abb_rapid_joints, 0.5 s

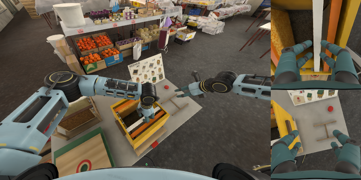R joints -25 114 8 121 84 -34 116, 490 -312 1078, 48 18 -86, 34 -94 0, 84, tips 19 -50 131, 19 50 131, -19 50 131, -19 -50 131. L joints 85 8 -101 100 83 -79 128, 359 -57 1005, 0 0 -100, -82 -58 0, 20, tips 19 19 130, 19 -17 129, -19 -17 129, -19 18 130. Torso joints 825. Base. Head 0 50. Camera 130 -3 1521, 64 0 -77, 0 -100 0
T_ROB_R: MoveAbsJ [-25.5,113.5,7.6,121.3,84.4,-33.7,116.0], vmax, fine, tool0;
T_ROB_R: g_MoveTo 84.4;
T_ROB_R: Set_thumb [18.8,-50.4,130.8];
T_ROB_R: Set_index [18.6,50.2,131.2];
T_ROB_R: Set_middle [-18.6,50.3,131.2];
T_ROB_R: Set_ring [-18.6,-50.4,131.3];
T_ROB_L: MoveAbsJ [84.9,7.9,-100.6,99.6,83.0,-79.3,128.1], vmax, fine, tool0;
T_ROB_L: g_MoveTo 19.9;
T_ROB_L: Set_thumb [18.7,19.0,129.8];
T_ROB_L: Set_index [18.6,-17.1,128.9];
T_ROB_L: Set_middle [-18.6,-16.8,129.1];
T_ROB_L: Set_ring [-18.6,18.1,129.7];
Set_torso [825.1];
Set_base [0.0,0.0,0.0];
Set_head [0.0,50.0];

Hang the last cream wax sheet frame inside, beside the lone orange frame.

T_ROB_R: MoveAbsJ [-25.0,113.4,7.5,121.4,84.7,-33.9,115.7], vmax, fine, tool0;
T_ROB_R: g_MoveTo 84.6;
T_ROB_R: Set_thumb [18.8,-50.6,130.8];
T_ROB_R: Set_index [18.6,50.5,131.1];
T_ROB_R: Set_middle [-18.6,50.9,130.5];
T_ROB_R: Set_ring [-18.6,-51.1,131.1];
T_ROB_L: MoveAbsJ [88.3,25.5,-100.2,101.3,86.5,-79.3,111.6], vmax, fine, tool0;
T_ROB_L: g_MoveTo 24.0;
T_ROB_L: Set_thumb [18.7,20.5,131.3];
T_ROB_L: Set_index [18.6,-19.9,131.1];
T_ROB_L: Set_middle [-18.6,-20.3,130.9];
T_ROB_L: Set_ring [-18.6,20.1,131.3];
Set_torso [823.7];
Set_base [0.2,0.0,0.0];
